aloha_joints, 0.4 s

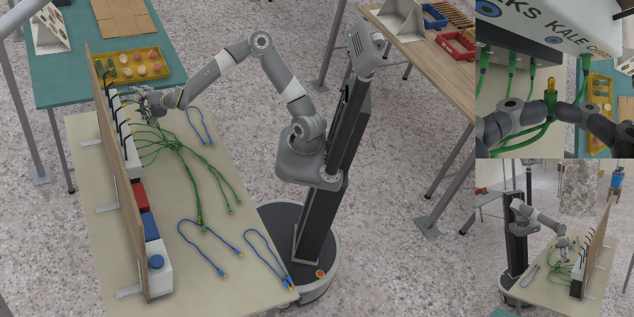R joints 41 52 67 104 86 -68 -36, 792 -24 1022, 71 -31 -63, 36 -61 71, 6, tips 0 -20 158, 30 95 176, 0 9 161, -30 96 176. Torso joints 741. Base. Camera 231 1498 2454, 5 -68 -73, -98 -17 9
[0.710, 0.906, 1.162, 1.817, 1.494, -1.192, -0.627, 0.04, 0.000, -0.020, 0.158, 0.030, 0.095, 0.176, 0.000, 0.009, 0.161, -0.030, 0.096, 0.176, 0.741, 0.000, 0.000, 0.000]

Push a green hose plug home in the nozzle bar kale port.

[0.586, 0.939, 1.066, 1.756, 1.437, -1.298, -0.560, 0.00, 0.000, 0.000, 0.145, 0.030, 0.095, 0.176, 0.000, -0.021, 0.137, -0.030, 0.095, 0.176, 0.742, 0.000, 0.000, 0.000]
